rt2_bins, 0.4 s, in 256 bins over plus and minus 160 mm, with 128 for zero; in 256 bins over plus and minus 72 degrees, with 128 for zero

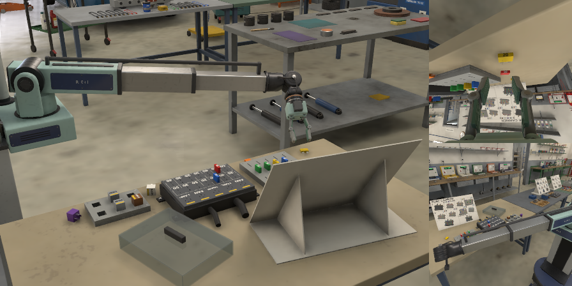R 866 -522 59, -27 -67 -69, 91 -42 5, 43. Base. Camera -210 -1816 812, 44 79 -42, 87 -49 -2

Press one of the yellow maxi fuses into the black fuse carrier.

0 134 130 121 128 131 129 141 128 128 128
